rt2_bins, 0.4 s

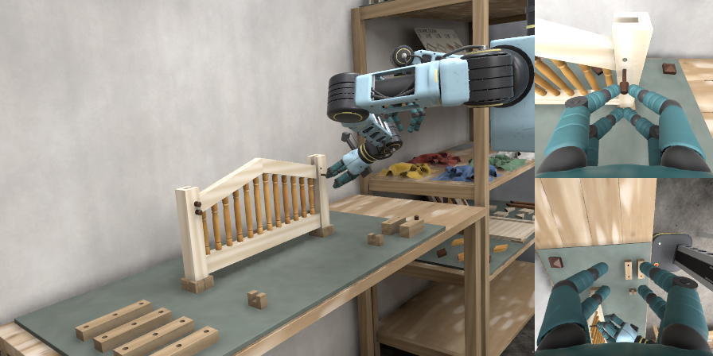R 531 -226 317, -2 0 -100, -100 0 2, 40, tips 18 -28 131, 19 28 131, -19 28 131, -19 -28 130. L 607 44 194, 82 5 -57, 5 -100 0, 8, tips 18 12 130, 19 -12 130, -19 -6 130, -19 5 130. Base. Camera -348 1189 485, 73 -66 -18, -68 -72 -8

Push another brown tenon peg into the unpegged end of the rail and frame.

0 128 128 128 128 128 128 163 128 128 128 128 128 128 128 128 128 128 128 128 139 128 128 128 128 128 255 128 128 128 128 128 128 128 128 128 128 128 128 128 128 128
